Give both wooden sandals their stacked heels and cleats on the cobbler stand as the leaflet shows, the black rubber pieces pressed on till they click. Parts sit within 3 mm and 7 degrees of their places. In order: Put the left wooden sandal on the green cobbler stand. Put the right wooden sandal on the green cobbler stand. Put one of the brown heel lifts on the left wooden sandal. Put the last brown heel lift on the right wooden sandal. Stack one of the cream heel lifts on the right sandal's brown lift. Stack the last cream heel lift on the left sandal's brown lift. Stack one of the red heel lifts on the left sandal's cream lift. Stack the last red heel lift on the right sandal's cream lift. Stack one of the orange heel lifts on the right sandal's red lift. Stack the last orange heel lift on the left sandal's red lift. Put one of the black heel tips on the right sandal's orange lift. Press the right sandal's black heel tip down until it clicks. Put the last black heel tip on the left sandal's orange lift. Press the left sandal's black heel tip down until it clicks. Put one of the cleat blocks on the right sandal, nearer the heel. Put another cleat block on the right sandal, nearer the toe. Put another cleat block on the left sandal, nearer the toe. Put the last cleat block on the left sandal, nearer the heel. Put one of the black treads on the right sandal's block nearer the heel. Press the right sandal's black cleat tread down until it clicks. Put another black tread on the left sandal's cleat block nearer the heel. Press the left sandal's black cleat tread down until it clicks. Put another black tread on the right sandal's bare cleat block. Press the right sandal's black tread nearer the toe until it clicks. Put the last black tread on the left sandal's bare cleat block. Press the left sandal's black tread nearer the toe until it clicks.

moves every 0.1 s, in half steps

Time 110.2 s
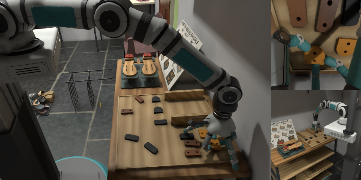C534 R567652381500600500580500561038t500470632i607465633m515521632r484521632l396466637e483535402

Ri494502504l506502504
Ri494502504
Ri495502504l505501503
R499494502
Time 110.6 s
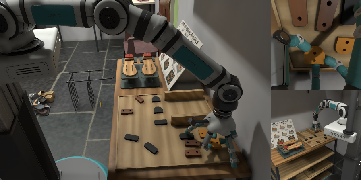C534 R567651381500600500580500561038t500470632i600467638m515520632r484521632l402468641e483534402

R497480505i496501503l503501502
R492464514500502500500t500503499i494502504l502501501
R480446537500510500500
R468438562500516500500
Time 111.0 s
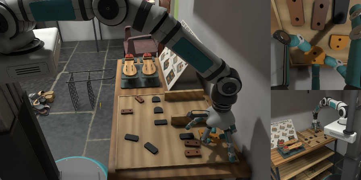C534 R566646383500600500580500559038t500470632i596469642m515520632r484521632l405469643e482525404

R458440587500522500500
R450448603502528501500
R450458612502530501500
R449464614499530502500
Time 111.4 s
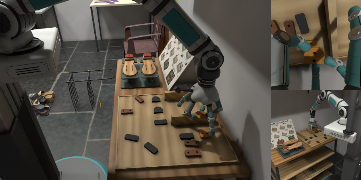C534 R556634406501600500591499542038t500470632i594470643m515520632r484521632l406469643e479505414

R449470616499530502500
R449474616502530501500
R451478617502530501500
R451480617502532501500
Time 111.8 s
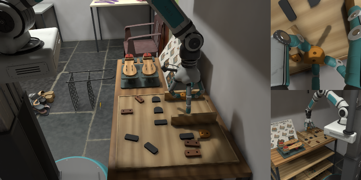C534 R546628431500600500598500520038t500470632i594470643m515520632r484521632l406469643e474494427

R453482618502532501500
R454484617502532501500
R457486619500530500500
R457488619500530500500
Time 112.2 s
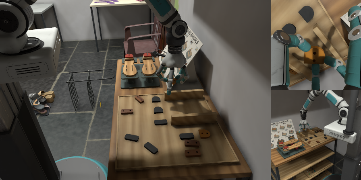C534 R537625457500600499600500497038t500470632i594470643m515520632r484521632l406469643e468489440

R459490620502532501500
R459492620502532501500
R462494619502532501500
R462494619502532501500
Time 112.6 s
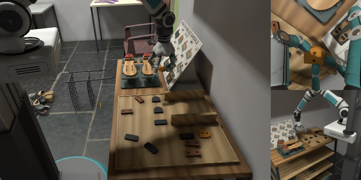C534 R530624480500600499597500476038t500470632i594470643m515520632r484521632l406469643e464489454

R463494620503532499500
R465496621501532498500
R465498621500532500500
R468500620502534501500
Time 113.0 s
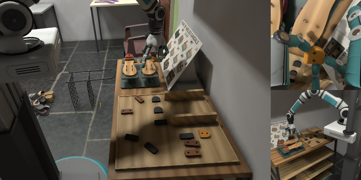C534 R523624507500600499589499454038t500470632i594470643m515520632r484521632l406469643e459493467

R469500622503534499500
R471504620503532499500
R473508612502528501500
R478510599502526501500
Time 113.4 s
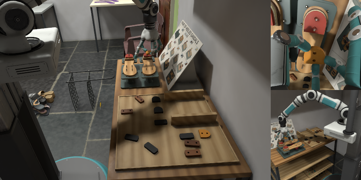C534 R517625536499600499573500432038t500470632i594470643m515520632r484521632l406469643e456503479

R485512572501520498500
R489514542501512498500
R494508518
R498500503503502499500
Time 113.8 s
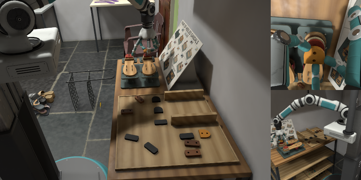C534 R515628547500600499566500425038t500470632i594470643m515520632r484521632l406469643e455511484

hold
hold
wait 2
R500498496
R500498493
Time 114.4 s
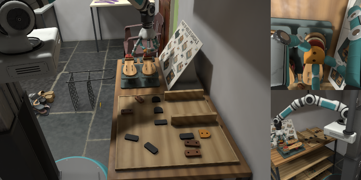C534 R515628547500600500565500424038t500470632i594470643m515520632r484521632l406469643e455511484

hold
hold
hold
R498502499t500502500m496498498r503497498l501500500
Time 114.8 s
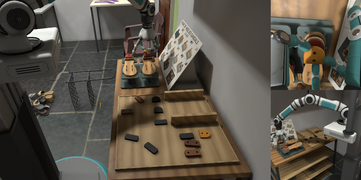C534 R515628547500600500565500424038t500470632i594470643m515520632r484521632l406469643e455510484

R498510499
R498514499
R499512497
hold
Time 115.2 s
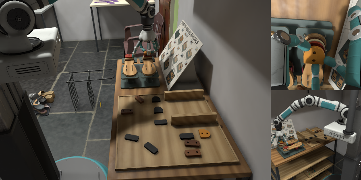C534 R515631547500600500566500424038t500470633i594470643m515521632r484520632l407470643e455513484

hold
hold
R497506498
R497512498
hold
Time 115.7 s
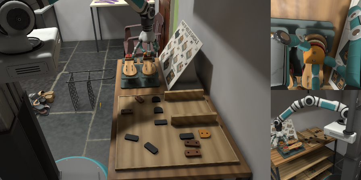C534 R514633547500600500565500424038t500470633i594470643m515521632r484520632l407470643e456514485

R499500497
Rt500503498m498497498
hold
Rt500502499m498498499r502498499
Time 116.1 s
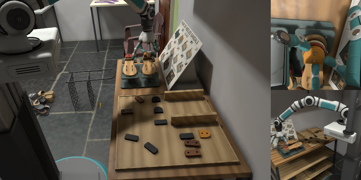C534 R515633547500600500566500424038t500470633i594470643m515520632r484520632l407470643e456514485

Rt500501500m499500500r501499500
Rt500499500m500501500r499500500
Rt500499500r500501500
Rt500499500m500501500r500501500
Rt500499500m501501500r500501500
Rt500496502m502503500r498503500
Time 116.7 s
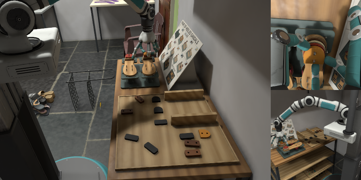C534 R515633547500600500566500424041t500468633i594470643m516522633r483522633l407470643e456514485

Rm502504499r497504499
Ri505498497m503504501r497504501l494498497
Rt500501500i512496492l488496492
Rt500502499i513496491r500502501l485495490
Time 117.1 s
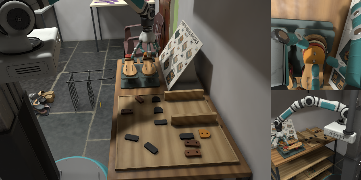C534 R515633547500600500566500424050t500466635i601467639m519526633r480526634l399467638e456514485

Ri512496491
Ri509497493l492498494
Ri506498495l495499496
R499496497
R499494497l498499498
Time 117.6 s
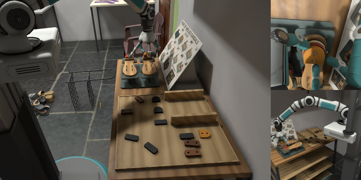C534 R515633547500600500566500424049t500467634i612464630m519526634r481527634l388464630e456514485

R499490497i501500499
R499478495500498500500
R499466486500496500500t500498502m502502502r499501502
R503458460500488500500t500495506m504505506r497504506l498499498
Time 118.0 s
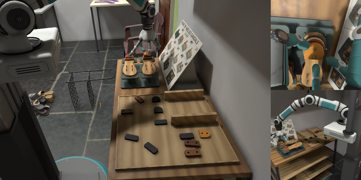C534 R515629546500600500567500425050t500467634i611464631m519526634r481527634l389464631e455510484

R510456432500480500500t500492509i502499498m505506509r495506509
R516462403500472500500t500491510m504506509r496506509
R519472386500466500500m503505507r496505507
R521482380499464502500m502504504r497504504
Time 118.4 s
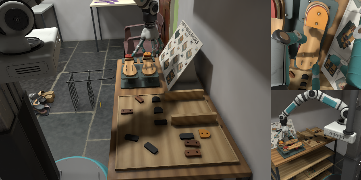C534 R517622531500600500578500437068t500458645i613463629m525533644r476534644l387463629e456496474

R522488378499462502500t500499501
R523494379500462500500m501501501
R525496380498464499500t500499500
R526500378498464499500
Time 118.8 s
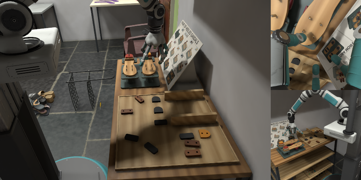C534 R522621505500600501592500461074t500455647i613463629m526537647r474536646l387463629e459488462

R528502379498464499500
R529504380500464500500
R529504380499464502500
R531506381497464501500
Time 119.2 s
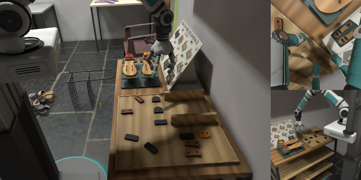C534 R529622476500600501600500490074t500455647i613463629m527537647r473537646l387463629e463485449

R531508381498462499500
R533510382500464500500
R534512381500464500500
R536514382498464499500
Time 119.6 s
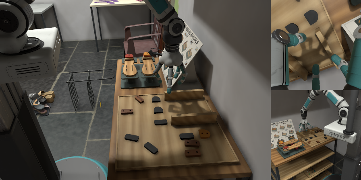C534 R536624451499600501598500518074t500455647i613463629m527537647r473537646l387463629e468487437

R536514384498464499500
R538516385498464499500
R539518384500466500500
R541518385500466500500
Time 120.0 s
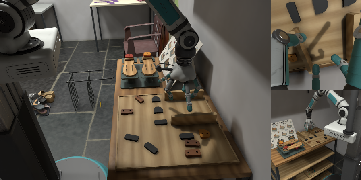C534 R544628426499600500590500543074t500455647i613463629m527537647r473537646l387463629e473492424

R540520386498464499500
R540524389499464497500
R540526389499466497500
R542530390498466499500
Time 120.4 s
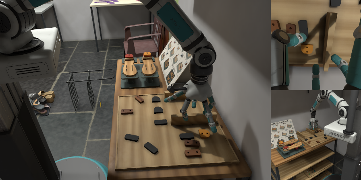C534 R552632405500600501578500562074t500455647i613463629m527537647r473537646l387463629e477502412

R543534393498468499500
R538538404498472499500
R531540421498476499500
R521538450499482497500
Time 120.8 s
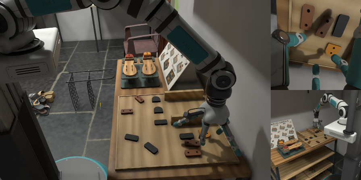C534 R561641381499600500560500580074t500455647i613463629m527537647r473537646l387463629e481519402

R511532474499490497500
R503516490
R499504497
hold
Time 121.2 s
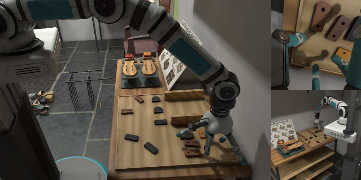C534 R563646377500600500557500582074t500455647i613463629m527537647r473537646l387463629e481525400

hold
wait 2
R498496503
R497496505
hold
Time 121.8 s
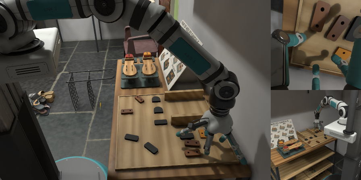C534 R562646378500600500557500582074t500455647i613463629m527537647r473537646l387463629e481525400

hold
hold
R498514499
R498528499
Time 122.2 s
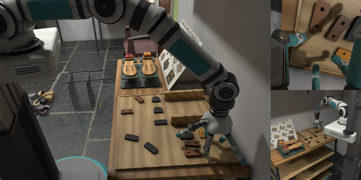C534 R562647378500600500557500582074t500455647i613463629m527537647r473537646l387463629e481526400

R497532501
R499524502
R501510510500500500500
R503502518
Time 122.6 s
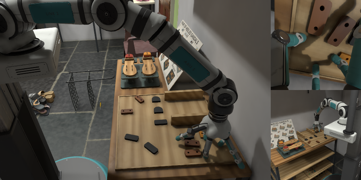C534 R563653379500600500557500582074t500455647i613463629m526536647r473537646l387463629e482531400

R507498523
R506496522
R502486513
R500474504
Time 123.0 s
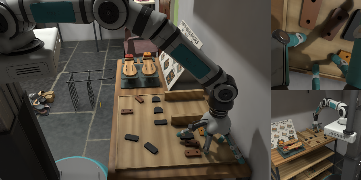C534 R564651382500600500557500582074t500455647i613463629m527536647r473537646l387463629e483531402

R498468499
R497470498
R497480498
hold
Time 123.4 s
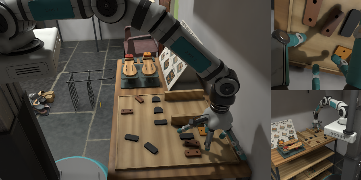C534 R564646382500600500557500582074t500455647i613463629m527536647r473537646l387463629e482526402

hold
hold
R497484505500506500500t500503497m498497497r502497498
R498472511500514500500t500507493m496494493r504495494
R498468522500530500500t500508492m494492489r504494493
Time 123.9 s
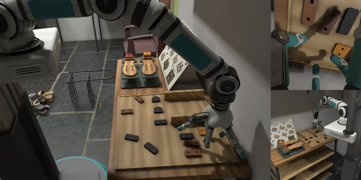C534 R564644383500600500561500579067t500459643i613463629m524533644r476534644l387463629e482523403

R498474531500544500500m497496494r503496494
R497480540500558500500t500504494m498497494r503496494
R497490547500566500500t500503497m500501500r500500499
R496502549500570500500t500503500i499501501m497497498r502497499l501501501
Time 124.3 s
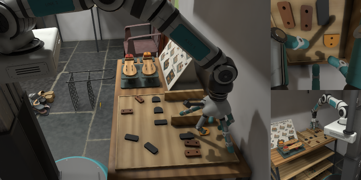C534 R564640391500600500587500549053t500466635i613463629m520528636r479528637l387463629e482519407

R497514547500570500500t500498503i499500500m499499499r500499499
R496528542500562500500t500500499r501498497
R497536536500550500500t500503498i499500501m498497498r502497498l501500501
R497536521501530498500t500501498i501500499m501501500r500500499l499499499
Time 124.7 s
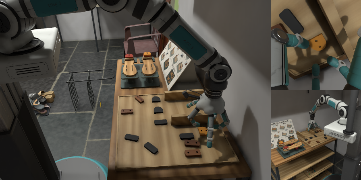C534 R564644399500600500600501510051t500466636i612464630m519527635r480527635l388464630e483522411

R498532508501512498500t500502499i500500501m500499499r501499499l500499500
R498518499t500499499i501500499m501502500r500501499l499500499
R498506499m501501500
R498498499500500500500
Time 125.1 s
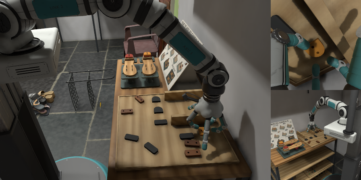C534 R564650401500600500600500500049t500467635i612463629m519526634r481526634l388463630e484525412

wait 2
R497498501
hold
R497506501l498499498
R498520499
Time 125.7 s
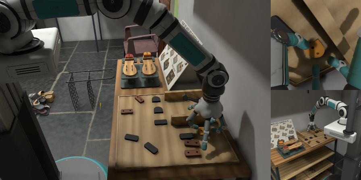C534 R564651401500600500600500500050t500467634i613463629m520527634r481527634l388464630e484526412

R498530499500502500500t500504498m498497498r502497498
R498528499t500505498m497496498r503496498
R497518501m497496499
Rm497496500r503496500
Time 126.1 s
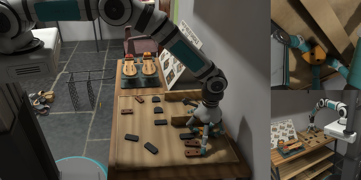C534 R564657401500600500600500499041t500471632i613463629m517523632r483523632l387463629e484531412

Rm497496500r503496500
R498500499t500501500m497496500r503496500
Rt500498500i499500501m500500499r500500499l501500501
Rt500501499i496501504m499499499r501499499l503501503
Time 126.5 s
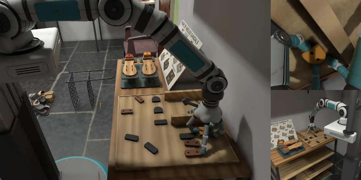C534 R564657401500600500600500499039t500470632i613463629m516521632r484521632l387463629e484531412

R496496500i494502505l506502506
R497486501t500504498i494502505m498497499r502497499l507503506
R498476499i494502505l507502506
R498470499i494502505l506502505
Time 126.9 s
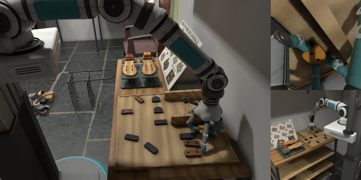C534 R564654401500600500600500499038t500471632i606465635m516521632r485521632l394466635e484529412

R498474499t500503499i494502505l506502504
Ri494502504l502501502
Rl501500500
Ri497501502l502501501
Ri496501502
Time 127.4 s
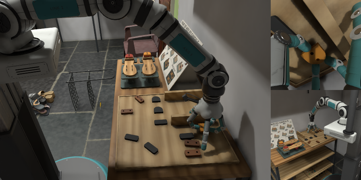C534 R564651401500600500600500499038t500471632i599468640m516521632r485521632l399467639e484526412

R497488501l505501503
R497472501
R492452514500496500500i497501501l504501502
R480436534500488500500
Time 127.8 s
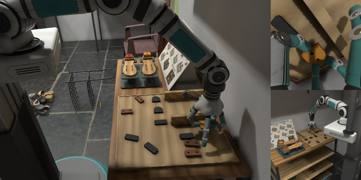C534 R564646402500600500600500500038t500471632i594469642m516521632r485521632l404468642e483521412

R464432560500480500500l502501501
R451440582500474500500
R444452597500470500500
R440460604502468501500
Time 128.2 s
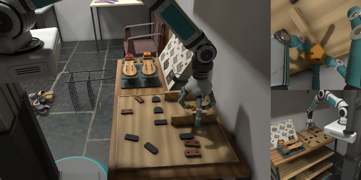C534 R555634419501600500598499518038t500471632i593470643m516521632r485521632l406469643e478503421

R439468606501466503500
R439472606501466503500
R439476606502466501500
R438480605500466500500
